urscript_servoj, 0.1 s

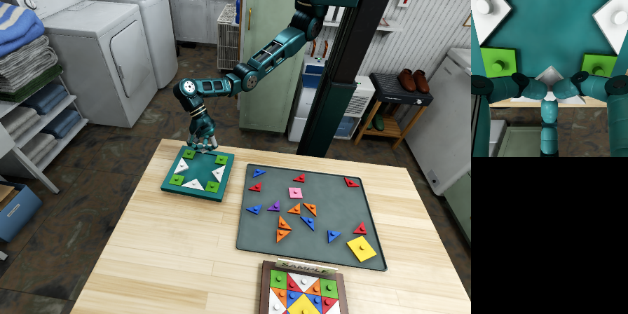R joints -46 60 45 42 -111 88, 418 448 75, 0 0 -100, 88 -48 0, 9, tips 0 -12 136, 11 6 136, -11 7 136. Torso joints 603. Base. Camera 215 1089 732, 8 -68 -73, -99 -16 4
servoj([-0.8035, 1.0427, 0.7802, 0.7246, -1.9320, 1.5299])
rq_move(240)
set_thumb([0.000, -0.012, 0.136])
set_index([0.011, 0.006, 0.136])
set_middle([-0.011, 0.007, 0.136])
set_torso([0.603])
set_base([0.000, 0.000, 0.0000])

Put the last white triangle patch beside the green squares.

servoj([-0.8026, 1.0392, 0.7283, 0.7121, -1.8912, 1.4909])
rq_move(255)
set_thumb([0.000, 0.000, 0.127])
set_index([-0.007, -0.005, 0.120])
set_middle([0.006, -0.003, 0.120])
set_base([0.000, 0.000, -0.0007])
